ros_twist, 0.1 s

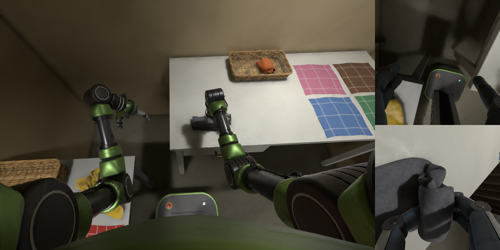R 533 -243 844, -15 -65 -74, -18 -72 67, 5, tips 0 -11 144, 12 11 146, -12 11 146. L 507 239 948, 0 0 -100, 17 -98 0, 116, tips 0 67 145, 12 -66 147, -12 -66 147. Base. Head -3 62. Camera 98 -3 1663, 47 -2 -88, -5 -100 0

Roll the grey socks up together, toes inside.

right_twist: {linear: {x: 0.010, y: 0.010, z: 0.001}, angular: {x: -0.28, y: 0.11, z: 0.19}}
right_gripper: {position: 0.000}
right_thumb: {thumb_x: 0.000, thumb_y: 0.000, thumb_z: 0.000}
right_index: {index_x: 0.000, index_y: 0.000, index_z: 0.000}
right_middle: {middle_x: 0.000, middle_y: 0.000, middle_z: 0.000}
left_twist: {linear: {x: 0.000, y: 0.000, z: 0.000}, angular: {x: 0.00, y: 0.00, z: 0.00}}
left_gripper: {position: 0.116}
left_thumb: {thumb_x: 0.000, thumb_y: 0.000, thumb_z: 0.000}
left_index: {index_x: 0.000, index_y: 0.000, index_z: 0.000}
left_middle: {middle_x: 0.000, middle_y: 0.000, middle_z: 0.000}
cmd_vel: {linear: {x: 0.000, y: 0.000}, angular: {z: 0.00}}
head: {pan: 0.00, tilt: 0.00}
